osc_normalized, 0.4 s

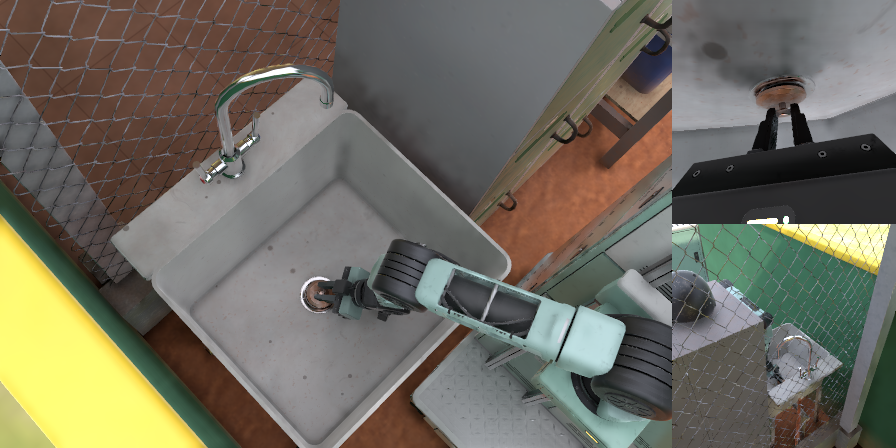R 365 -616 583, 35 -61 -71, 87 50 0, 19. Camera 684 -379 2271, -26 -19 -95, -71 70 6

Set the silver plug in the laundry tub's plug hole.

[-0.003, -0.001, -0.054, 0.000, 0.000, 0.000, 1.00]
